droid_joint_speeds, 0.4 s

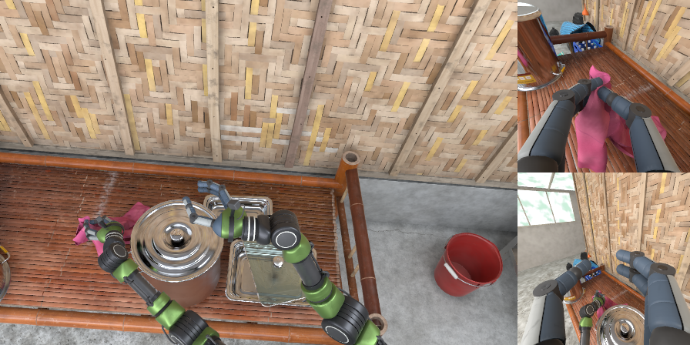R joints -59 109 36 41 -60 66, 450 496 833, 59 81 4, 81 -59 0, 35, tips 0 -27 146, 12 26 147, -12 26 146. L joints 55 65 48 48 -57 60, 649 917 295, 51 77 -40, 83 -55 0, 0, tips 0 -1 144, 12 -10 150, -12 -16 144. Torso joints 149. Camera -176 384 1783, 60 -3 -80, 4 -100 7

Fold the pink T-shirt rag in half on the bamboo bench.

[0.00, 0.00, 0.00, 0.00, 0.00, 0.00, 0.72, 0.000, 0.000, 0.000, 0.000, 0.000, 0.000, 0.000, 0.000, 0.000, 0.10, -0.18, 0.21, 0.10, -0.15, -0.07, 1.00, 0.000, 0.000, 0.000, 0.000, 0.000, 0.000, 0.000, 0.000, 0.000, 0.000]
